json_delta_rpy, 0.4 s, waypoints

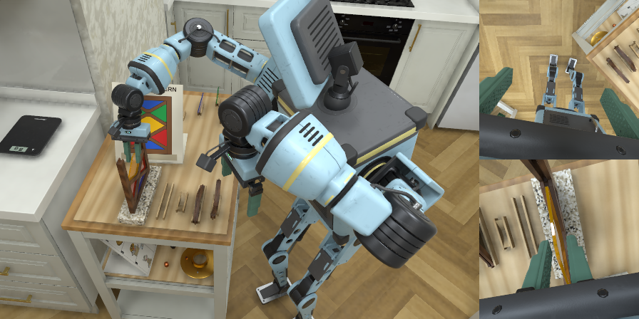R 546 -315 1058, 13 21 -97, 85 -52 0, 20. L 402 141 1323, 1 -1 -100, 0 -100 1, 110. Base. Camera 647 580 1919, -34 -62 -71, -89 44 4

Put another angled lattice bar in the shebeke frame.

{"right": {"position": {"x": -0.6, "y": 0.7, "z": 138.3}}, "left": {"position": {"x": -0.4, "y": 0.0, "z": 0.4}}, "base": {"forward": 0.1, "left": 0.0, "turn_left": 0.0}}
